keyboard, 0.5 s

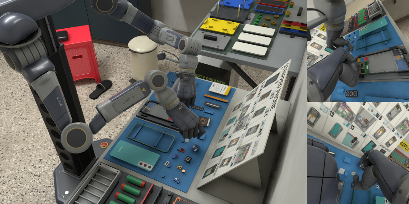R 88 799 702, 5 100 2, 79 -3 -61, 23, tips 16 21 106, 17 73 108, 6 44 75, -10 41 66, -22 39 60. L 59 792 826, -9 99 -4, 12 5 99, 0, tips 21 -44 80, 17 -48 125, 6 -43 74, -10 -40 66, -22 -39 60. Base. Camera 834, -3 67 74, 100 5 0

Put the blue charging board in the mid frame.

R> d12 f17 s36 k1 e4 j2 L> a4 s2
